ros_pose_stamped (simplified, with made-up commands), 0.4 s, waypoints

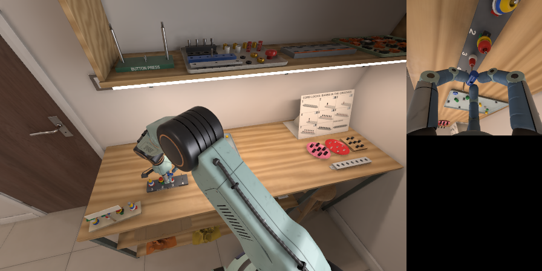R 476 297 84, 8 -22 -97, 99 -7 10, 18, tips 0 -19 133, 13 7 132, -16 8 132. Base. Camera 48 197 774, 70 -11 -71, -16 -99 0
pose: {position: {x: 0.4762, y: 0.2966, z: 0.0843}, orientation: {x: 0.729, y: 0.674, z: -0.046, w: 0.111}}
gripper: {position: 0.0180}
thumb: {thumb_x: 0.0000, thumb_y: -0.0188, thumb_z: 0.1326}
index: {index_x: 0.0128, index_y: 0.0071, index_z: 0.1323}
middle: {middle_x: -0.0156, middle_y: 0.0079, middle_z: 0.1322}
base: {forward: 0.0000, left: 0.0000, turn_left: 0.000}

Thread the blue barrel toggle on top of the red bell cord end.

pose: {position: {x: 0.4763, y: 0.2965, z: 0.0787}, orientation: {x: 0.729, y: 0.674, z: -0.046, w: 0.111}}
gripper: {position: 0.0030}
thumb: {thumb_x: 0.0000, thumb_y: -0.0149, thumb_z: 0.1308}
index: {index_x: 0.0125, index_y: 0.0047, index_z: 0.1313}
middle: {middle_x: -0.0143, middle_y: 0.0052, middle_z: 0.1311}
base: {forward: -0.0001, left: -0.0001, turn_left: 0.000}
